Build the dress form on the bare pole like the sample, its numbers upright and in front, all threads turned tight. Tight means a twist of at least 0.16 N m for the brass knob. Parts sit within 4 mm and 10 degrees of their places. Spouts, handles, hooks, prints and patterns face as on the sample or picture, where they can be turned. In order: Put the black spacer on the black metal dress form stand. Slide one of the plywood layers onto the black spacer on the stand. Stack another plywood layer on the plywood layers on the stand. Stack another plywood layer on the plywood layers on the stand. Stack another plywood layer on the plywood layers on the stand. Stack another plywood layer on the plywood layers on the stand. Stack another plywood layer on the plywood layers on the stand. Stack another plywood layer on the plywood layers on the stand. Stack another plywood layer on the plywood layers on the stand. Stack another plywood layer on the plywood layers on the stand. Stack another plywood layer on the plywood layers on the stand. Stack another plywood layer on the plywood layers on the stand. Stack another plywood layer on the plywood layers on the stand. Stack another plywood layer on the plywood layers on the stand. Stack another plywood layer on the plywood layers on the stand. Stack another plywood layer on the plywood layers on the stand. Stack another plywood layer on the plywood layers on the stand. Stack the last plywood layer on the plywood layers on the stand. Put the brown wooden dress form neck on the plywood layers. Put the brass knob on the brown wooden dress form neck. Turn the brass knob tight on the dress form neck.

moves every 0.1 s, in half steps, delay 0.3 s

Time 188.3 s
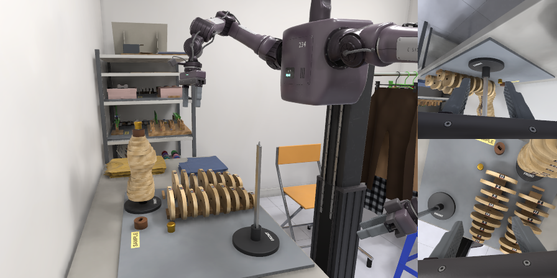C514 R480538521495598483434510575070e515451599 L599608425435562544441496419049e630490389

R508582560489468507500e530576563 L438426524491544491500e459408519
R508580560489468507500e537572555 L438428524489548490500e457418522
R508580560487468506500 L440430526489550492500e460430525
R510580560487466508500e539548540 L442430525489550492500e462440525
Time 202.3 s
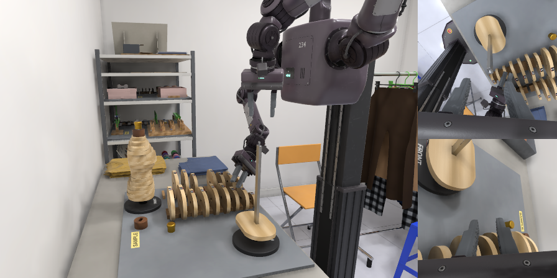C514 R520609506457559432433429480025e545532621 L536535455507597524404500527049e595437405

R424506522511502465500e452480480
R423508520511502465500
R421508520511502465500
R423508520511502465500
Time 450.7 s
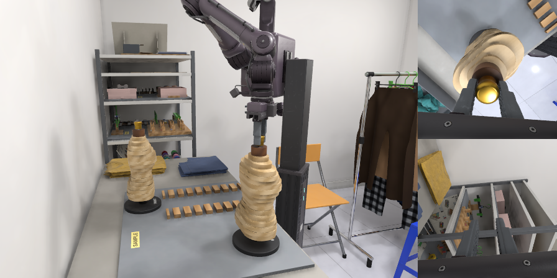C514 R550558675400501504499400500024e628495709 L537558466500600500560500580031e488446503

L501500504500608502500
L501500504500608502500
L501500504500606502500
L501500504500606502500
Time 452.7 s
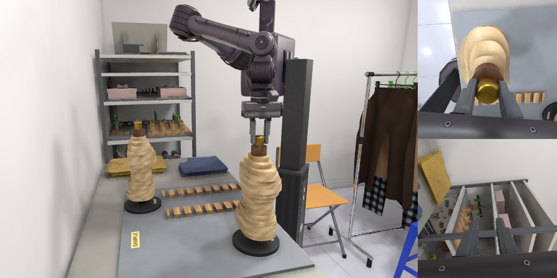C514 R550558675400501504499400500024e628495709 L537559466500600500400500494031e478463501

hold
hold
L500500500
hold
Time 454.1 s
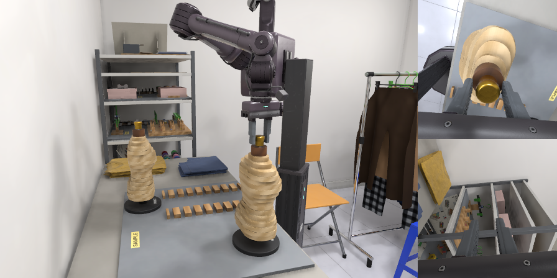C514 R550558675400501504499400500024e628495709 L537558466500600500415500447042e478462501

L502500500500392500500
L502500500500394500500
L502500500500394500500
L500500500500394500500
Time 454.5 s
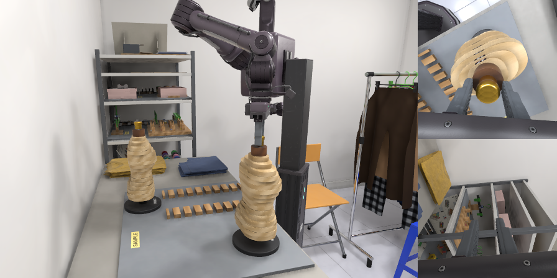C514 R550558675400501504499400500024e628495709 L537558466500600500481500402042e480459502

L502498500500394500500e504490503
L502498500500394500500
L500500500500394500500
L500500500500392500500
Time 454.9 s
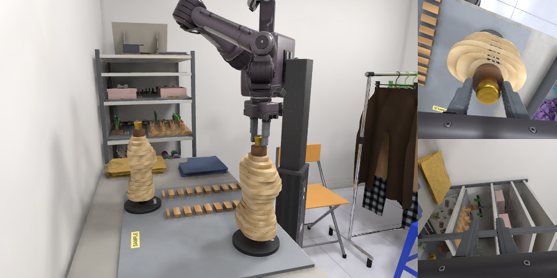C514 R550558675400501504499400500024e628495709 L537558466500600500558500419042e482455502

L502500500500392500500
L502500500500394500500
L500498500500394500500
L502498500500394498500
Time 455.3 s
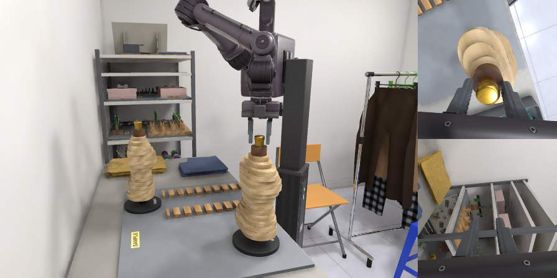C514 R550558675400501504499400500024e628495709 L537558466500600500599500487042e483453502

L502500500500394500500
L500500500500394500500
L502498500500394500500e512484504
L502498500500392500500
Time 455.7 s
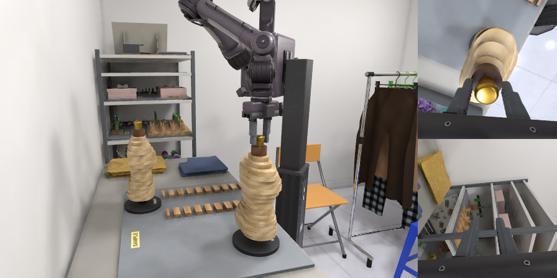C514 R550558675400501504499400500024e628495709 L537559466500600500577500563042e486448502

L500500500500392500500
L500500500502394500500
L502498500502394500500
L502500500500398500460
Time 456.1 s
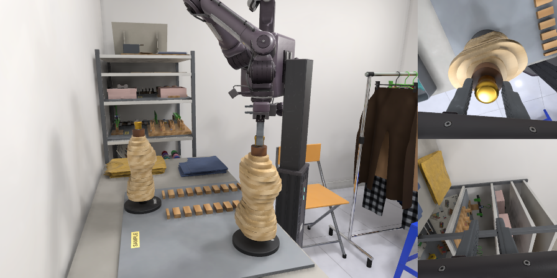C514 R550558675400501504499400500024e628495709 L537558466500600500506500600042e490444503

L502500500500424500460
L500500500500452500460
L500500500500470498500
L500500500500482500465e498502500
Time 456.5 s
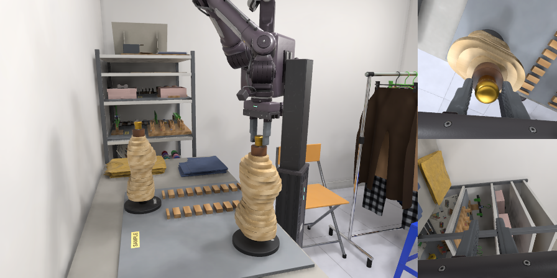C514 R550558675400501504499400500024e628495709 L537559466500600500435500576042e495439504

L500500500500494500500
L500500500500508500500
L500500500500528500500
L500500500500550500500
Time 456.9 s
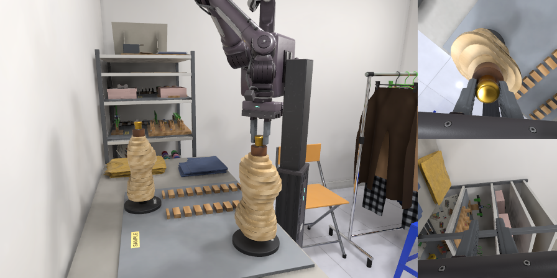C514 R550558675400501504499400500024e628495709 L537559466500600500421500561031e497437504

L500500500500574500500
L500500500500594500500
L498500500500602500500
L498500502500604500500
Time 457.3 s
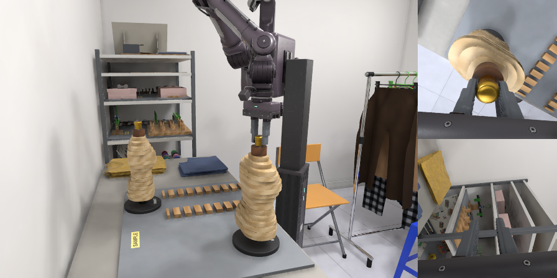C514 R550558675400501504499400500024e628495709 L537559466500600500441500581031e495439504

L498500502500606500500
L498500502500606500500e478526495
L498500502500604502500
L499500504500604502500
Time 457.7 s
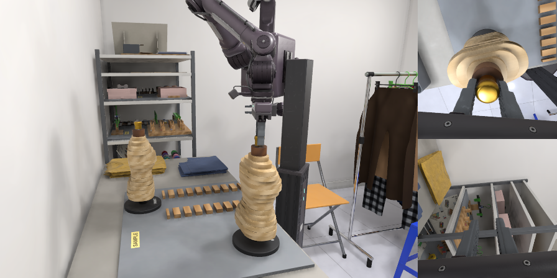C514 R550558675400501504499400500024e628495709 L537559466500600500515500599031e491443503

L499500504500606500500
L499500504500606500500
L499500504500604502500
L499500504500604502500
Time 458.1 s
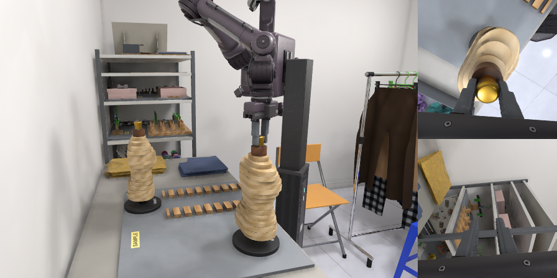C514 R550558675400501504499400500024e628495709 L537559466500600500582500558031e487448502

L501500504500604502500
L501500504500606502500
L501500504500606500500
L501500504502604500500
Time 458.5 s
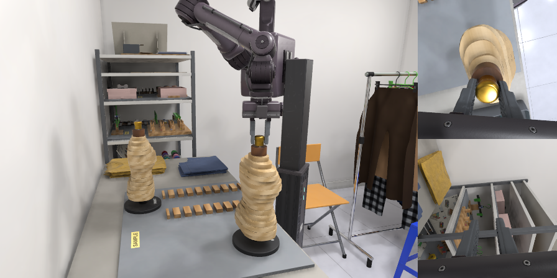C514 R550558675400501504499400500024e628495709 L537559466500600500598500481031e484452502

L503500504502604500500
L503500504500604500500
L503500504500604500500
L504500503502606500500
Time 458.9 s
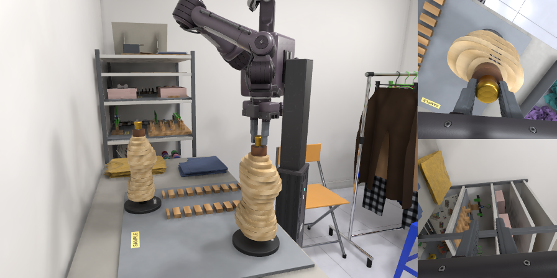C514 R550558675400501504499400500024e628495709 L537559466500600500555500416031e482455502

L504500503502606500500
L504500503500602500500
L502500502500586500500
L500500502500564500500
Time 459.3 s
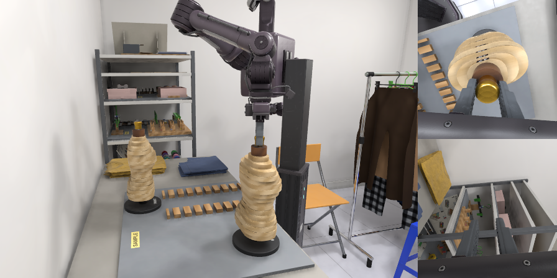C514 R550558675400501504499400500024e628495709 L537559466500600500479500402032e480458502

L499500504500534500500
L502500502500514500500
hold
hold
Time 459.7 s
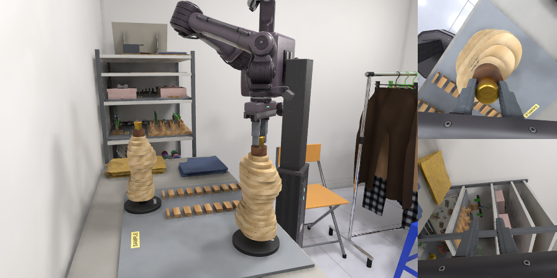C514 R550558675400501504499400500024e628495709 L537559466500600500431500428031e479460501

L502500502500502500521
hold
hold
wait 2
L502498498
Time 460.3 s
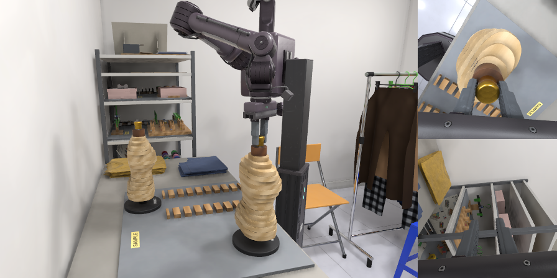C514 R550558675400501504499400500024e628495709 L537559466500600500429500429031e479461501

hold
hold
hold
hold
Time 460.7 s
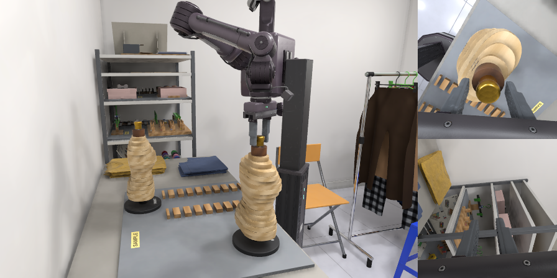C514 R550558675400501504499400500024e628495709 L537559466500600500429500430052e479461501

L502488500
L500476500
L498458500
L495444495e497472520
L474446480e499464526
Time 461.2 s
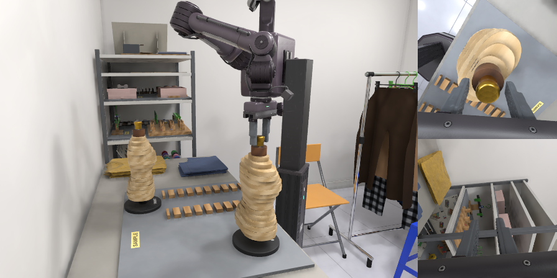C514 R550558675400501504499400500024e628495709 L537558466500600500429500430052e479460502

L456456464
L444468454e505466523
L438478449e512460520
L453486459
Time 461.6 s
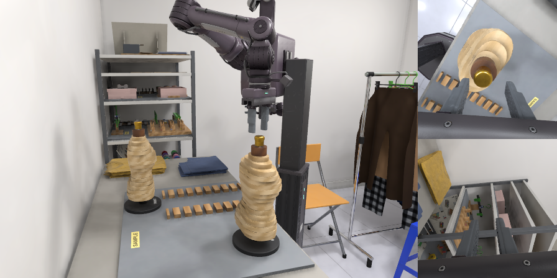C514 R550558675400501504499400500024e628495709 L534547464500600499429500430052e478455506

L471490474
L487494490
L498498498
hold
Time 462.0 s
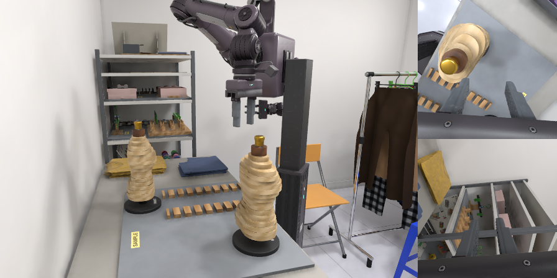C514 R550558675400501504499400500024e628495709 L522542454501600500429500430052e479448510

hold
hold
hold
hold
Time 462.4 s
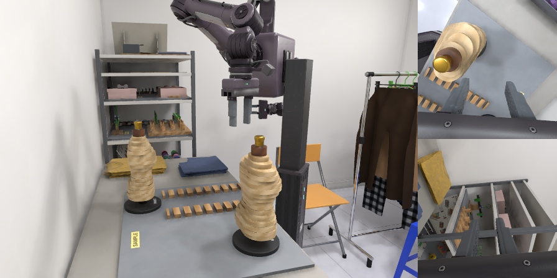C514 R550558675400501504499400500024e628495709 L520541453500600500429500430052e479448510

hold
hold
hold
hold
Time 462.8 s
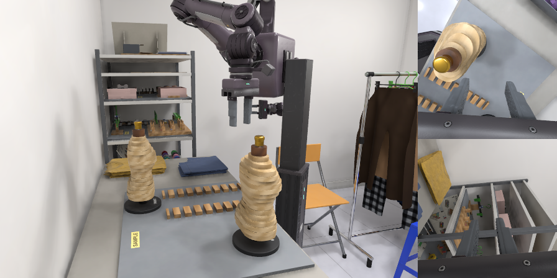C514 R550558675400501504499400500024e628495709 L520541453500600500429500430052e479448510

hold
hold
hold
hold
